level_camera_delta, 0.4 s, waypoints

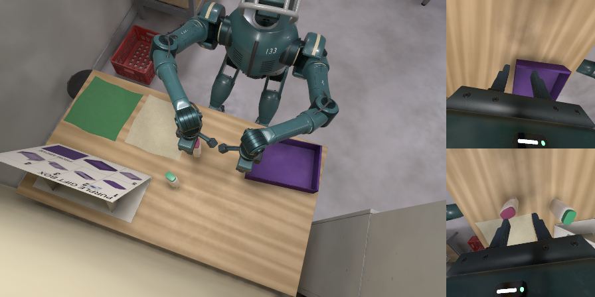R -63 896 341, 1 100 0, -29 0 -96, 46. L 123 899 277, -1 100 0, 30 0 96, 44. Base. Camera 1883, 5 94 35, 100 -5 0

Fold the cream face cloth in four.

R500500500 L500500500 B501431500
